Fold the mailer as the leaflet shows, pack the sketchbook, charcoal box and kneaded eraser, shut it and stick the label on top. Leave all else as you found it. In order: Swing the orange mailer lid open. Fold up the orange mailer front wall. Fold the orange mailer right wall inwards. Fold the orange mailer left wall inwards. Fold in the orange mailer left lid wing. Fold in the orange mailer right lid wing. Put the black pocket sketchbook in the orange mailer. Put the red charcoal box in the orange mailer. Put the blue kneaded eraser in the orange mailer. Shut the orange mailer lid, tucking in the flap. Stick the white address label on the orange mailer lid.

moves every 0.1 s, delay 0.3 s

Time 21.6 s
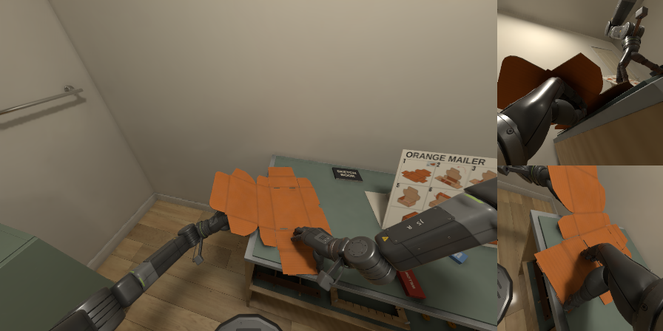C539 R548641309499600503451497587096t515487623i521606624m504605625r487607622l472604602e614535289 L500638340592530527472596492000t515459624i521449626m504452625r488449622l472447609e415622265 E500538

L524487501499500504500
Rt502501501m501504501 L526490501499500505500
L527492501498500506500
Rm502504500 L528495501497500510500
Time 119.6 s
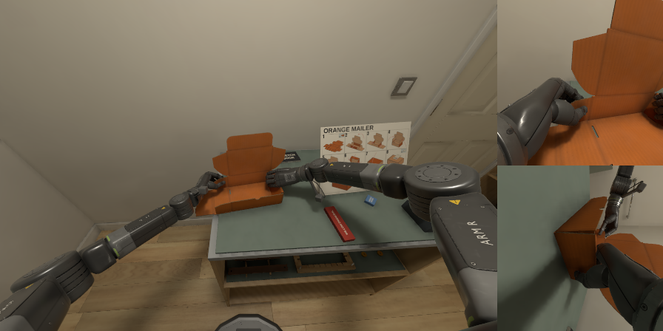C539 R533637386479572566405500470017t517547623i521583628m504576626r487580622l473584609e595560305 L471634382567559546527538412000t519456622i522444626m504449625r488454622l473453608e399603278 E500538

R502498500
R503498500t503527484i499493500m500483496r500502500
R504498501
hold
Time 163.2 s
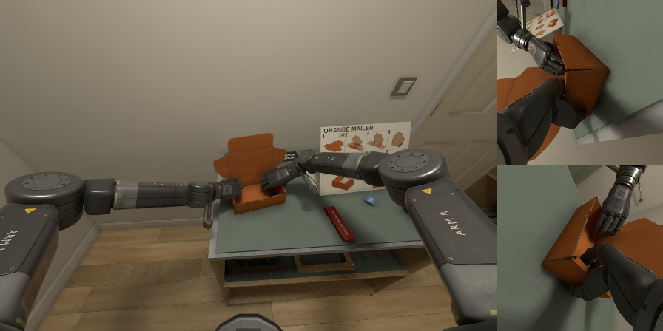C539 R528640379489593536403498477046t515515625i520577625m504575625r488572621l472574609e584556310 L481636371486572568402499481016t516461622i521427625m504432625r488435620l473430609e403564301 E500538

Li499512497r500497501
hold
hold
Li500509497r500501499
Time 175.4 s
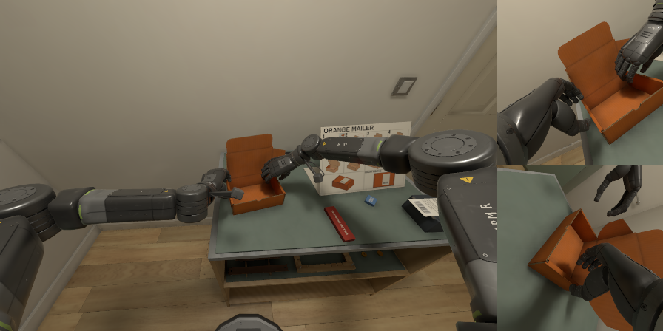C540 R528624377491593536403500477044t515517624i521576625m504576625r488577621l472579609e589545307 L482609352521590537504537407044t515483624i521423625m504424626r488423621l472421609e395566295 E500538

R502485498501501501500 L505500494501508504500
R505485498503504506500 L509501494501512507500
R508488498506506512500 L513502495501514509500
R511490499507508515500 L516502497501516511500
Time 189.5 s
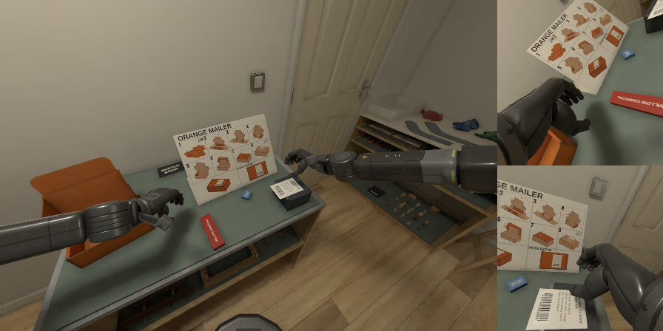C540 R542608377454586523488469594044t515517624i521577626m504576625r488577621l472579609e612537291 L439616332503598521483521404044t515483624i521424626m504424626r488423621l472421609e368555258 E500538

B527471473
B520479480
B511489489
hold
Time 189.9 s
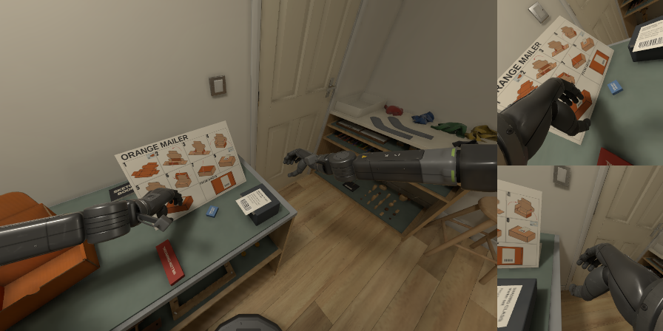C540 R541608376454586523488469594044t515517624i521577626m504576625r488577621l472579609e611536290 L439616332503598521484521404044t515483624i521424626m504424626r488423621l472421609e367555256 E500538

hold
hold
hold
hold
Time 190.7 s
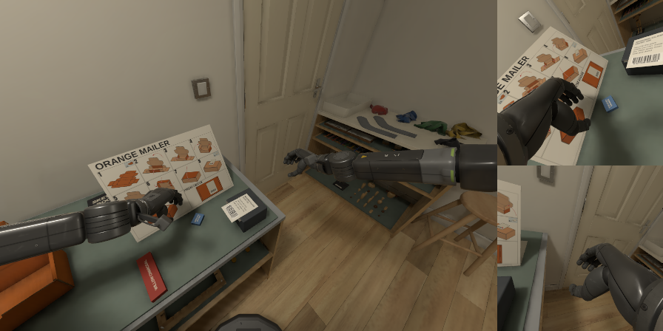C539 R541608377454586523488469594044t515517624i521577626m504576625r488577621l472579609e611537292 L439616332504598521484521404044t515483624i521424626m504424626r488423621l472421609e368555258 E500538

L494478505499497500500t500505501i500495500m500495500r500495500l500495500
L489457511499494500500t500511501i500490500m500489500r500489500l500490500
L485449513499493500500t500515501i500485500m500485500r500485500l500487498
L482450513498492499500t500517500i500483500m500483500r500483500l500488496
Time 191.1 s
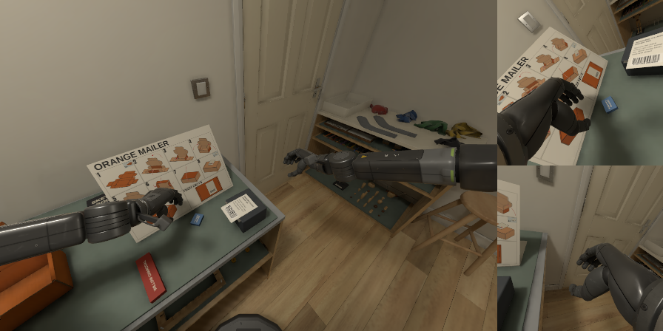C539 R541608377454586523488469594044t515517624i521577626m504576625r488577621l472579609e611537292 L439616332503598520484521403044t515483624i521424626m504424626r488423621l472421609e368554257 E500538

L477452514498492499500t501517499i500484500m500483500r500486500l500488495
L473454514498493500500t501514498i500490499m500486499r500489500l500490496
L470458513498493500500i500493498r500493500l500494497
L467461513499493500500i500496499r500494500l500496498
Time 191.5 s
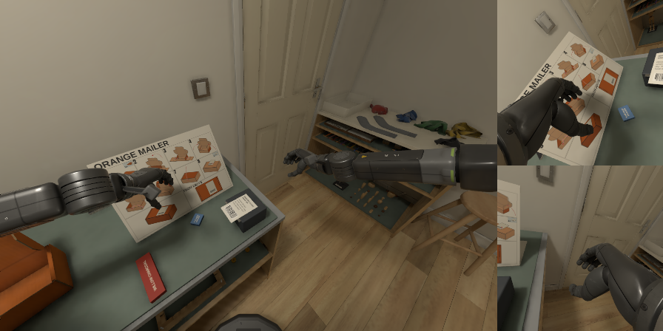C539 R541608377454586523488469594044t515517624i521577626m504576625r488577621l472579609e611537292 L431594339502598519495519402082t514501625i521404626m504405626r487404622l472405607e367549255 E500538

L462465513499493500500e500492495
L458469512498492500500e499493495
L455475512498492500500e499495495
L452481511499493500500
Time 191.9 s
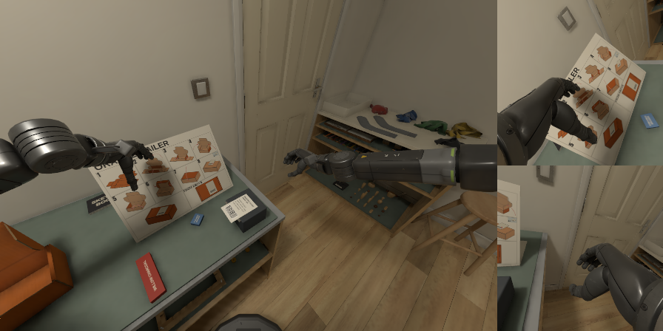C540 R541608377454586523488469594044t515517624i521577626m504576625r488577621l472579609e611537292 L419579344501599516504516401096t515512623i521395624m504394625r487395622l472398604e367547254 E500538

L451487510499493500500
L450492509498492500500
L448499508498492500500
L449505507499493500500
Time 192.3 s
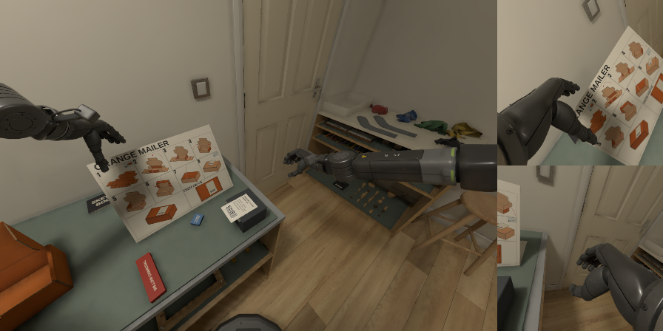C540 R541608377454586523488469594044t515517624i521577626m504576625r488577621l472579609e611537292 L399568349500599514515513402096t515512623i521394624m504394625r487393622l472395602e367545252 E500538

L450510505499493500500
L451515504499492500500
L452520503499492500500
L455525503499492500500
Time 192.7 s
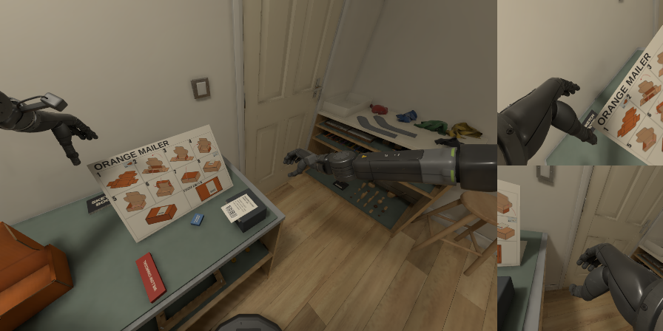C540 R541608377454586523488469594044t515517624i521577626m504576625r488577621l472579609e611537291 L377567353500599511526510404096t515512623i521394624m504394625r487393622l472395602e366546251 E500538

L459529502499493500500e501503502
L462533500498493500500e502503503
L466537497499492501500e500505503
L469542496499492501500e500506503
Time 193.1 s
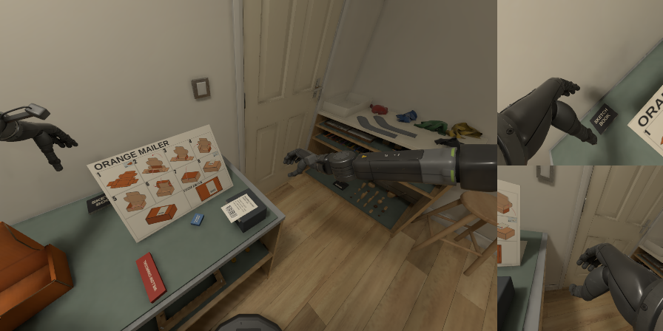C540 R541608377454586523488469594044t515517624i521577626m504576625r488577621l472579609e612537292 L353578355500600508539507408096t515512623i521394624m504394625r487393622l472395602e367548252 E500538

L473544496499493500500
L478546497498493500500
L485549500498492500500
L494550504499492500500
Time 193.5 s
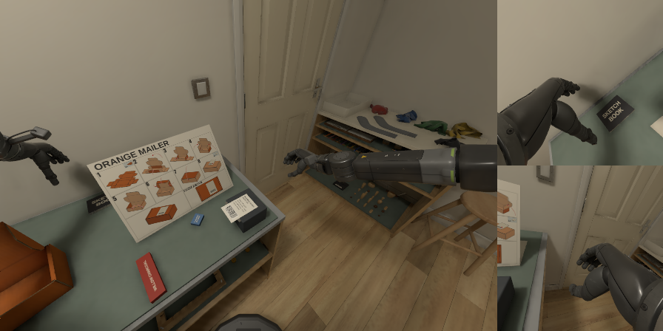C539 R541608377454586523488469594044t515517624i521577626m504576625r488577621l472579609e612537292 L338596354499600505549505413096t515512623i521394624m504394625r487393622l472395602e367550254 E500538

L506549508499493500500
L515545511499493500500
L520534514499494500500e511507523
L522522514499496500500
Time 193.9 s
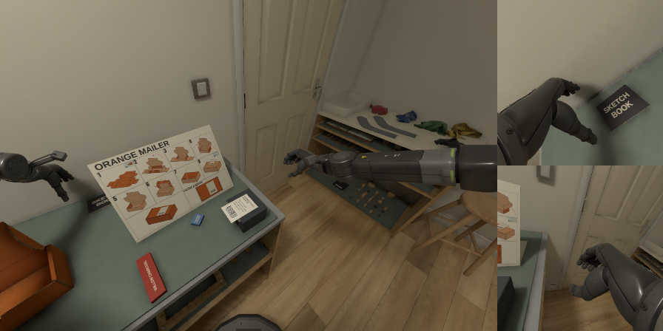C539 R542608377454586523488469594044t515517624i521577626m504576625r488577621l472579609e612537291 L333618355500600502558502419096t515512623i521394624m504394625r487393622l472395602e369555261 E500538

L522516514499496500500
L520515512499496500500
L513509508
hold
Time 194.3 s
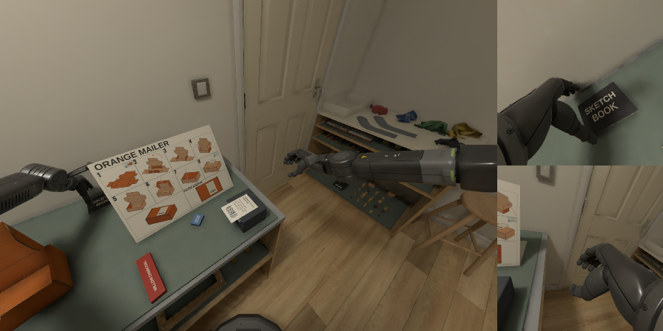C540 R542608377454586523488469594044t515517624i521577626m504576625r488577621l472579609e612537291 L341633361500600500564500423096t515512623i521394624m504394625r487393622l472395602e374559270 E500538

hold
hold
hold
hold
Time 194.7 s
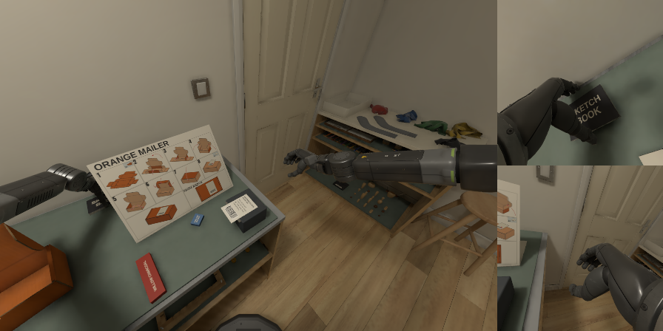C540 R541608377454586523488469594044t515517624i521577626m504576625r488577621l472579609e612537291 L345637364500600500567500425096t515512623i521394624m504394625r487393622l472395602e375560273 E500538

hold
L502497499
hold
R501499499
hold
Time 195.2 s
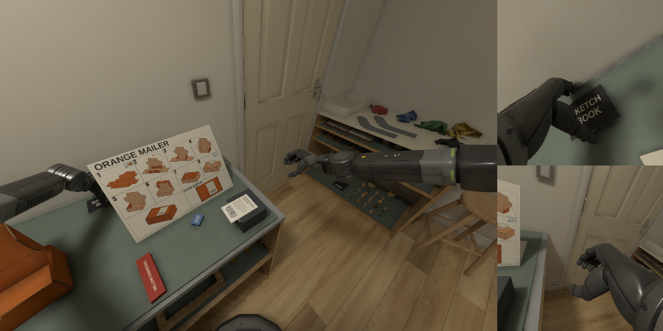C540 R541608377454586523488469594044t515517624i521577626m504576625r488577621l472579609e612537291 L345636364500600500566500425096t515512623i521394624m504394625r487393622l472395602e375560273 E500538

hold
L503502500t500495501i500505501m500507500r500506500l500504502
L504506501t500489501i500511501m500512500r500511500l500508504
L504508500t500486501i500512500m500513500r500512500l500508504
L502508499t500497500i500501500m500501500r500507500l500506503
L501505499t500491501i500504501m500502501r500507500l500506503
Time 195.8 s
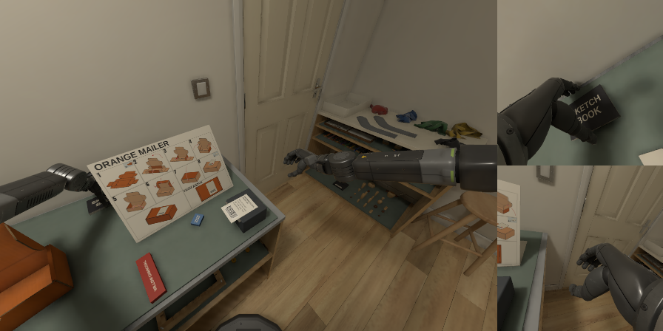C539 R541608377454586523488469594044t515517624i521577626m504576625r488577621l472579609e612537291 L346637365500600500566500425096t515511623i521396625m504396625r487395622l472396603e376560273 E500538

Ll500505502
Lm500505500r500501500
L501500499t500491501r500501500
Lt500490501i500506501m500505500
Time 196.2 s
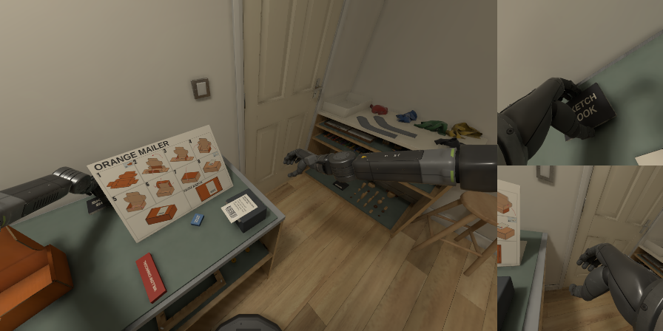C539 R541608377454586523488469594044t515517624i521577626m504576625r488577621l472579609e612537291 L346640365500600500566500425081t515501625i521405626m504404625r487407622l472407608e376562275 E500538

Lt500488501
Lt500487501i500507501r500502500
Lt500486501m500505500
Lt501484501i499508501m500506500
hold
Lt501483500i500509500r500502500
hold
L501498499
L501488499
L500476499t501485501i500508501r500502500
L496462500t500492500i500506500m500506500r500502500
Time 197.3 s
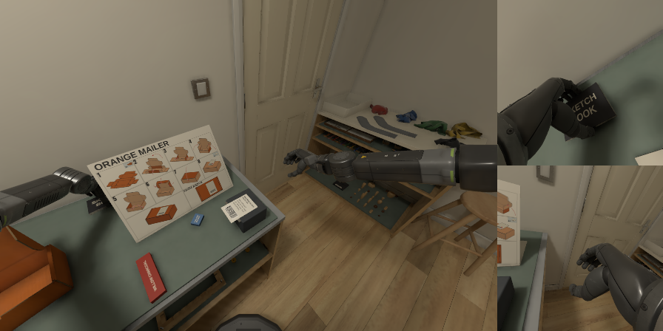C539 R541608377454586523488469594044t515517624i521577626m504576625r488577621l472579609e611537292 L347640365500600500566500425079t515500624i521405625m504405625r487409621l472409608e376562275 E500538

L492450502t499510499i500498499m500501500r500500501
L492448501500499500500t499511499m500499500r500499500e497481495
L496466499r500499500
hold
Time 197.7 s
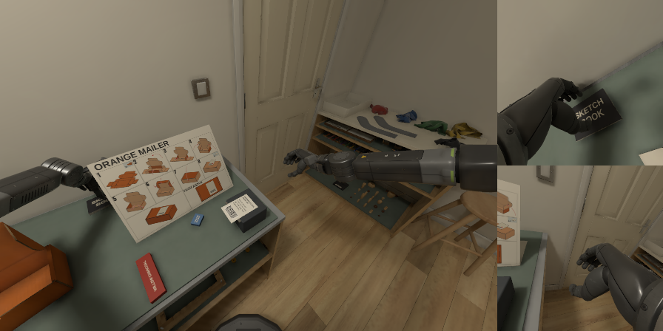C540 R541608377454586523488469594044t515517624i521577626m504576625r488577621l472579609e612537291 L345626365500600500566500425058t516487625i521414626m504413625r487411622l472409608e374557272 E500538

hold
R501499500 L500489500
R502500500 L499477499
L500462495500499500500
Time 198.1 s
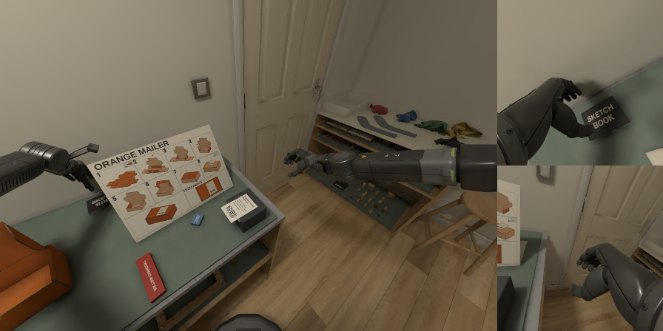C540 R541608377454586523488469594044t515517624i521577626m504576625r488577621l472579609e612537291 L343617365500600500567500426069t515495624i521411625m504411625r487410622l472409608e374553271 E500538

L503454490
L509451483500499500500
L514457475500499500500
L519464468500499500500
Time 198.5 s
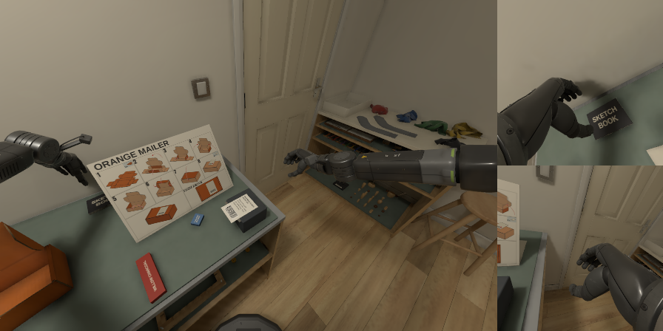C540 R542608377454586523488469594044t515517624i521577626m504576625r488577621l472579609e612537291 L343606364500600500568500426070t515495624i521411625m504411625r487410622l472409608e373550269 E500538

L523471462500499500500
L524477458500499500500
L524483456
L523487454499499499500
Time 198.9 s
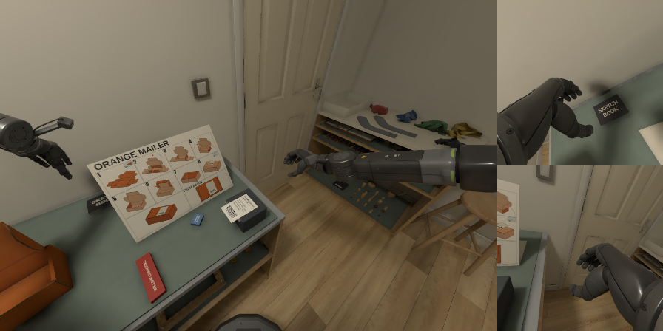C540 R542608377454586523488469594044t515517624i521577626m504576625r488577621l472579609e612537291 L351587351500600500569501428070t515495624i521411625m504411625r487410622l472409608e367547254 E500538

L522489452499499499500
L520491450499499500500
L518493450
Re501500500 L516496450499499499500e502520463
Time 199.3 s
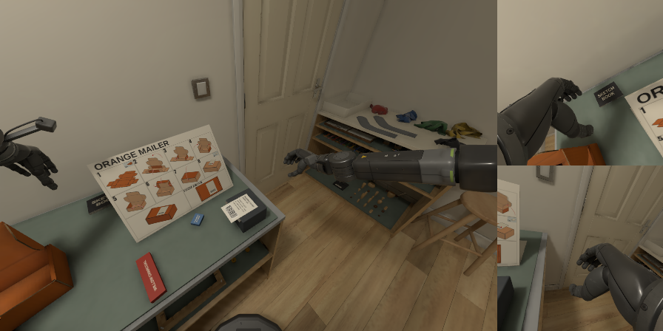C539 R542608377454586523488469594044t515517624i521577626m504576625r488577621l472579609e612537292 L360581332500600501570501429070t515495624i521411625m504411625r487410622l472409608e364551237 E500538

L514498448e504524461
L510501448499499499500e508525461
L506505448
L500511450
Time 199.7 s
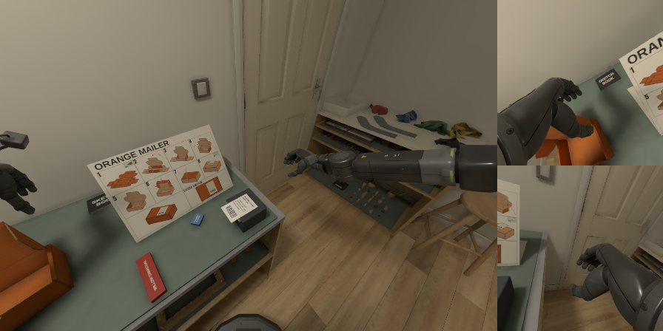C540 R542608377454586523488469594044t515517624i521577626m504576625r488577621l472579609e612537292 L367579310500600501571501430070t515495624i521411625m504411625r487410622l472409608e365559221 E500538

L494518451499499500500
L487524458e525525456
L482531466e527523460
L477536476500499499500e525518469
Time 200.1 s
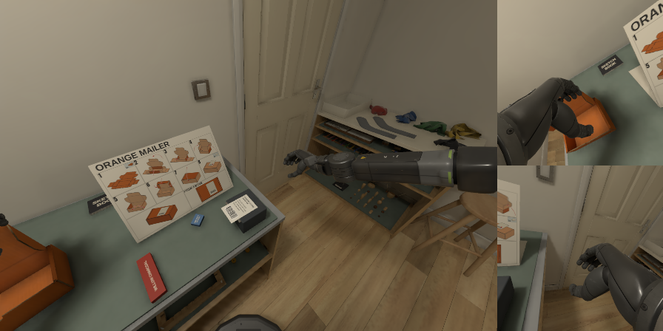C539 R542609378454586523488468594044t515517624i521577626m504576625r488577621l472579609e612538292 L367585288500600500572501431070t515495624i521411625m504411625r487410622l472409608e372571201 E500538

L473539485e521514477
L472542493500499500500e515511485
L472542499e508507494
L472542504500499501500e503507501
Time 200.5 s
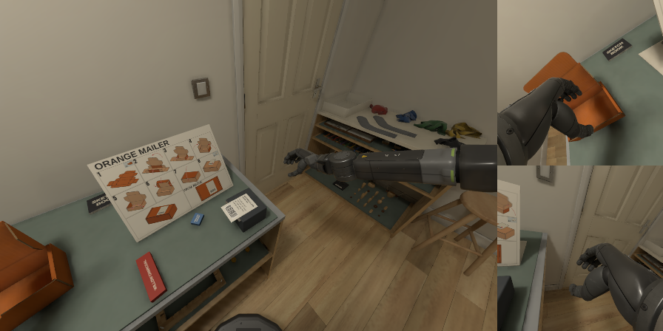C539 R542607378454586523488468594044t515517624i521577626m504576625r488577621l472579609e612537292 L358597278500600500573500431070t515495624i521411625m504411625r487410622l472409608e380578189 E500538

L474543506500499501500e500508505
L485541505e501508504
L495539503e503508501
L501537501e501499499
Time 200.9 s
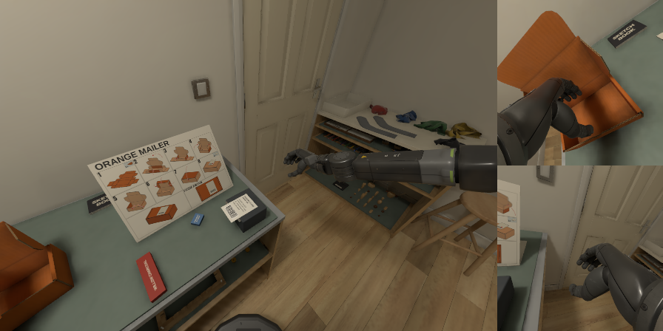C539 R542608378454586523488468594044t515517624i521577626m504576625r488577621l472579609e612537292 L345619277500600500574500432070t515495624i521411625m504411625r487410622l472409608e385583186 E500538

L502535501e499496499
L501526501e498497501
L501515501e497496501
L501505500
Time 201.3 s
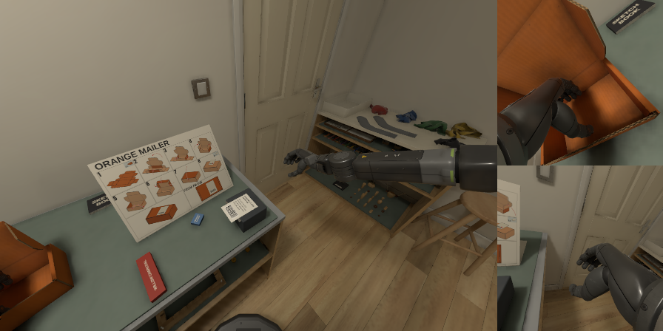C539 R542608378454586523488468594044t515517624i521577626m504576625r488577621l472579609e612537292 L343636278500600500574500433070t515495624i521411625m504411625r487410622l472409608e385583186 E500538

L501500500
hold
hold
hold
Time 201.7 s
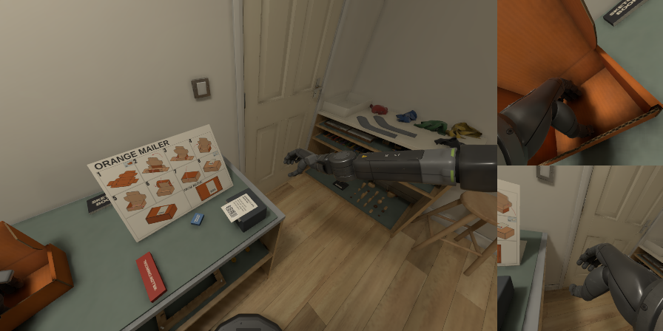C539 R542607377454586523488468594044t515517624i521577626m504576625r488577621l472579609e612537292 L343640278500600500574500433070t515495624i521411625m504411625r487410622l472409608e384582186 E500538

hold
R502500501 L501499501
L501500501
R502500501
L500499501
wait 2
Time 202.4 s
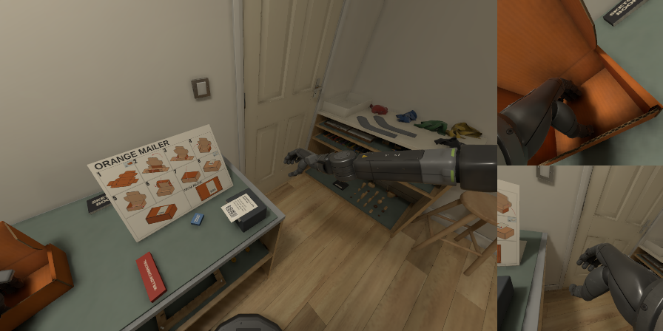C539 R542607378454586523488468594044t515517624i521577626m504576625r488577621l472579609e612537292 L343640278500600500574500433070t515495624i521411625m504411625r487410622l472409608e384582186 E500538

L502480499t500505500i500495500m500496500r500496500l500496499
L503461498t500510500i500490500m500490500r500490500l500492497e499489495
L504453498t500514499i500489500m500485500r500487500l500489495e499488495
L505454498t500512499i500491500m500488500r500492500l500491495e498488497
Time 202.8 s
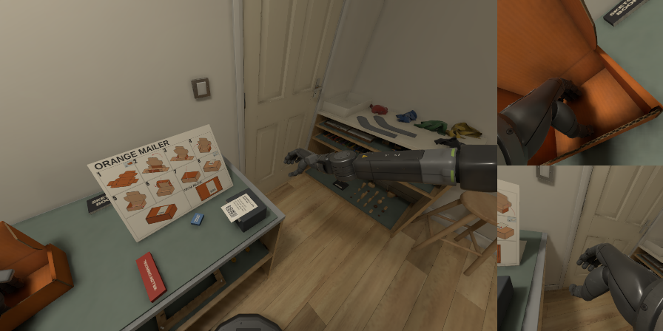C539 R542607378454586523488468594044t515517624i521577626m504576625r488577621l472579609e612537292 L343639278500600500574500433070t515496624i521411625m504411625r487410622l472409608e384582186 E500538

L512455499r500493500e498489497
L520456499i500496499e499493498
L526456499499501500500e498494500
L529457501e495493503
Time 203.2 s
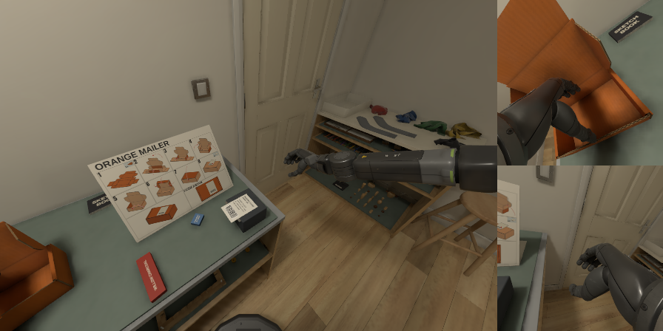C539 R542608378454586523488468594044t515517624i521577626m504576625r488577621l472579609e612537292 L346617277500600501574501433096t515512623i521396625m504395626r487396622l473399604e384576184 E500538

L530457506500501500500e491491508
L529457513500501499500e484490518
L526461522500501499500e477487531
L523465531
